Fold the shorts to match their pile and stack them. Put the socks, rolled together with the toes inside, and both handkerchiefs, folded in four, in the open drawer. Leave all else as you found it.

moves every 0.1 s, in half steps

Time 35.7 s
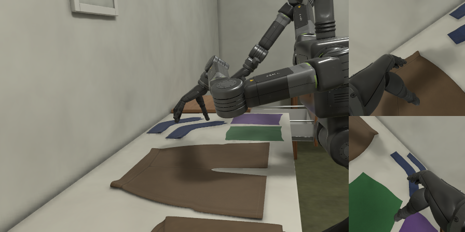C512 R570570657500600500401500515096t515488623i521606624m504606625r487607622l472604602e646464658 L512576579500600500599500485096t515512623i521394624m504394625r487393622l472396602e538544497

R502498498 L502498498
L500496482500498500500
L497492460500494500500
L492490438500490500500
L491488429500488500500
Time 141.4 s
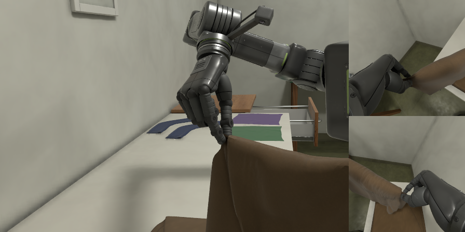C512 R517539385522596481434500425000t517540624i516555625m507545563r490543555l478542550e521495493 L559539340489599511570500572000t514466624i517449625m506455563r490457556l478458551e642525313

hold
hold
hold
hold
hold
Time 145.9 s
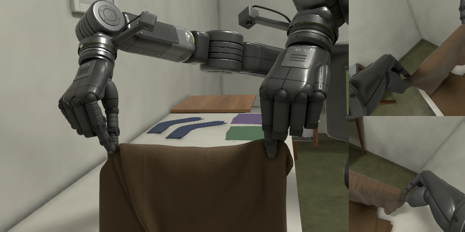C512 R473538379523597491465500406000t513540624i516554625m507545563r490543555l478542550e528509453 L532538362490599507553500585000t513466624i517449625m506455563r490457556l478458551e608504327

R501504512498500502500 L507506507498500500500
R505514522 L510514517
R508522531496500500500 L509520525496500500500
R508522533496500500500 L509522527496500502500
R508524533496500500500 L513526527496500502500
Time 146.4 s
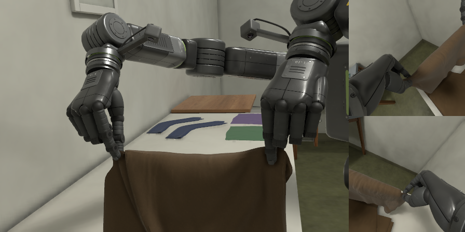C512 R474543384522597489465498406000t513540624i516554625m507545563r490543555l478542550e520512469 L533543366488599504552503585000t513466624i517449625m506455563r490457556l478458551e606505328

R510526533496500502500 L514526529496500502500
R510528535494500503500 L514528531496502500500e489492509
R509530537494500503500 L514530533494502501500e490480513
R509530539492500503500e490518564 L516532534494500503500e486488518
R511532539490502503500 L517532536494500503500e478498517
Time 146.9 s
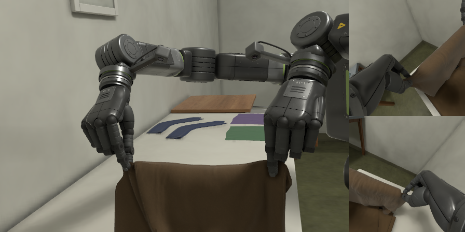C512 R476550391520597485466493406000t513540624i516554625m507545563r490543555l478542550e515517486 L536550373486599500553507585000t514466624i517449625m506455563r490457556l478458551e602503331

R511532541490502503500 L515532536494500503500e474496521
R511532541491500505500 L515534536494500501500e473486527
R513532541491500505500 L517534536494500501500e471488530
R513530539491500505500 L517530536494500501500e472486532
R513532539492502503500 L517532536494500503500e472486532
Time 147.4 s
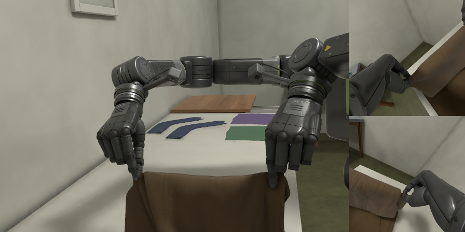C512 R479560402516596476466483407000t514540624i516554625m507545563r490543555l478542550e515523503 L538560384484598494552513584000t514466624i517449625m506455563r490457556l478458551e595500338

R513530537492502503500 L516530534494500503500e472490532
R512526535493500505500 L516528532e474486535
R512526533493500505500 L514528531496500500500e475480539
R512524531492500503500 L514524529494500501500e472492538
R512522529492500503500 L513522527e474502533
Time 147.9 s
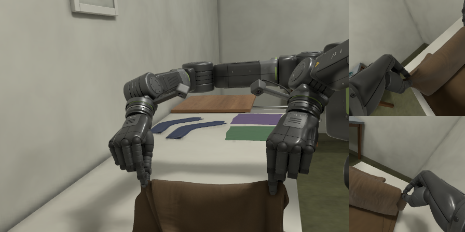C512 R481566409513595470467476409000t513540624i516554625m507545563r490543555l478542550e517528515 L540566391482598490551518584000t514466624i517449625m506455563r490457556l478458551e588497348

R511520525494500503500 L513522523496502500500e477510525
R509514521494500503500 L512518519
R508508513 L512510513498500500500
hold
hold
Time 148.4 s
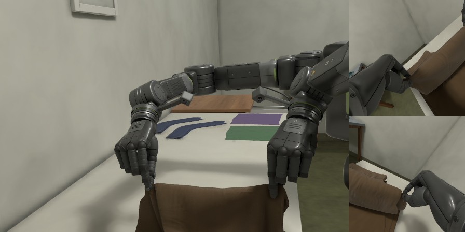C512 R482570413511594467467472410000t514540624i516554625m507545563r490543555l478542550e519531520 L542570395481597488551521583000t514466624i517449625m506455563r490457556l478458551e584499353

hold
L504500498
hold
R502498504 L506500501
R505506509498502502500 L509506509498502500500
R510512517494502503500 L512514517
R513518525492502503500 L513520523496502502500
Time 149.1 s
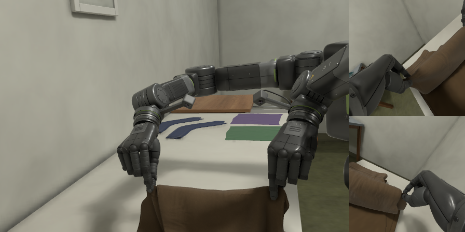C512 R483572415510593465467470411000t513540624i516554625m507545563r490543555l478542550e520532523 L543572398480597487552522583000t514466624i517449625m506455563r490457556l478458551e582500355

R511520527492500503500 L513522527494502503500
R514524529492500503500 L516526528494502503500
R514526531490500503500 L516528528494500503500
R514526533491502505500 L516530530494500503500e472536534
R516528534491502505500 L516530534494502503500e471556530
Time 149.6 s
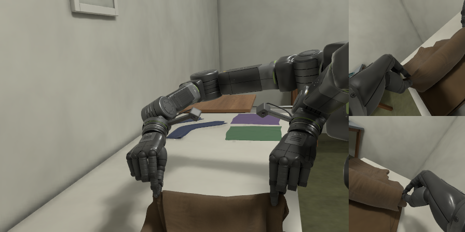C512 R485579422507591459468463413000t513541624i516554625m507545563r490543555l478542550e524537532 L545579404477596482552527581000t514466624i517449625m506455563r490457556l478458551e575506364

R516528534491500505500 L516532534494502503500e473562529
R514530535488500503500 L516532534494502503500e476556537
R514530535488500503500 L516532534494502503500e480532547
R515532536490502503500 L516532534493504505500e481518559
R514528535491502505500 L514530533493504505500e484510562
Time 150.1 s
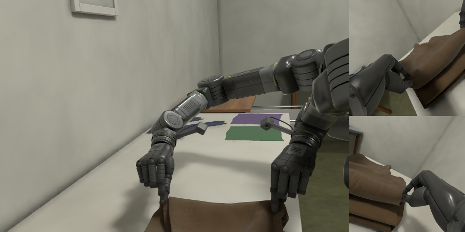C512 R489588432503586450469453418000t513541624i516554625m507545563r490543555l478542550e531544541 L548588414473593477552535578000t514465624i517449625m506455563r490457556l478458551e569517375

R514528531491500505500 L514530531494502503500e487512558
R511524527493500505500 L514526529494502503500i508536478e490514554
R509522525492500503500t505529486i506470484 L513524527494502503500e492512549
R509522523492500503500t504522491i504477490m500500499 L513522523496502502500e493512545
R508518519494500503500t503517493i503482492 L508516519498502502500e496508537
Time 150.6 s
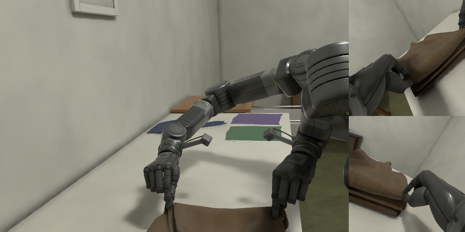C512 R491595439500582443470446421000t514540624i517554626m507545562r490543555l478542550e538551547 L550595421470591473552540575000t514465624i517449626m506455563r490457556l478458551e566520388

R505508511t504521491i504478490 L505508511498502502500
Rt503519492i502481491
Rt502516494i501483493
hold
hold
hold
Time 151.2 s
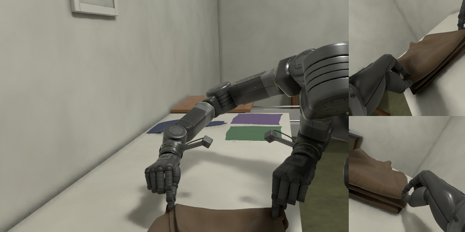C512 R491596440500582443470445422000t515540624i519554626m507545562r490543555l478542550e540552548 L550596422469591473553540575000t514465624i517449626m506455563r490457556l478458551e566520391

R504496498m500500501
R503496496
hold
hold
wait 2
R502502502 L504502501
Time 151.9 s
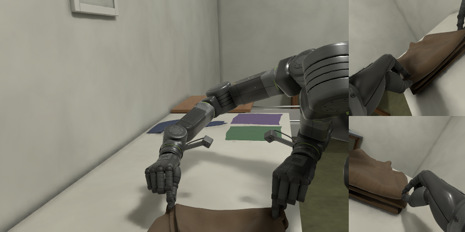C512 R491595439500582443471445422000t515540624i519554626m507545563r490543555l478542550e539552548 L550596422469591473553540575000t514465624i517449626m506455563r490457556l478458551e566520391

R502506504 L504506503502502500500
R503508506 L502508504504504498500e499514494
R502506504500498500500 L502508504e499514492
R502504502 Le500512498
hold
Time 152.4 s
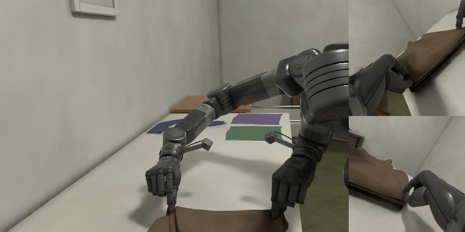C512 R491598441500582443471445421000t515540624i519554626m507545563r490543555l478542550e540553548 L550597423470592474554539574000t514465624i517449626m506455563r490457556l478458551e566523390

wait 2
Rt502514495i500486494m500500501r499500501l500499501 Lt505469486i507532482m500500501r500501501l500500501
Rt501503498i499497497m500499505r500497503 Lt503484494i503513493m500501505r500502503l501502502
Rt500490500i497510499m499498508r500496506l501497505 Lt502502499i499490500m500501509r500503505l501502505
Rt501486500i498514499m499500506r500498509l501498508 Lt501509500i498483500m500499508r500502509l501502507
Rt501485500i498515500m499501504 Lt500512501i496483499m500500506l500501506
Rt500491500i498508500m500500502 Lt500510501i497487499
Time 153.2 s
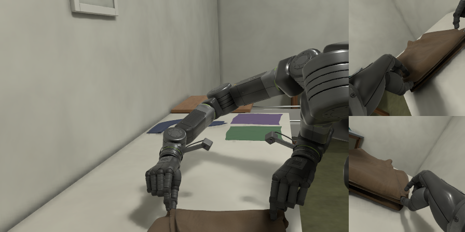C512 R491598441500582443471445421012t515528624i516566625m506544570r490540564l478539558e540553548 L550598423470592475554539574012t515472624i516435625m506455572r490460564l479461558e566523390

Rt500497500i499502500m500500502r500500502 Lt500504501i499496500r500500502l500500502
Ri500499501m500500502l501500501 Lt501500500i500501501m500500501
Rm500500502 Lt500499500m500500501
Li500502500
hold
Rm500500501
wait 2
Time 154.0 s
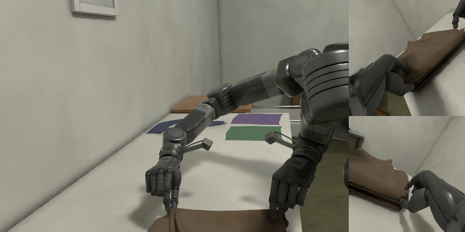C512 R491598441500582443471445421016t515525624i515569626m506544574r490540566l479539560e540553548 L550598423470592475554539574016t515475625i515432625m506456574r490460566l478461560e566523390

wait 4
L504500498
hold
hold
L502498498
hold
R500498500 L504498498500502500500
R489496507 L516496496502504500500
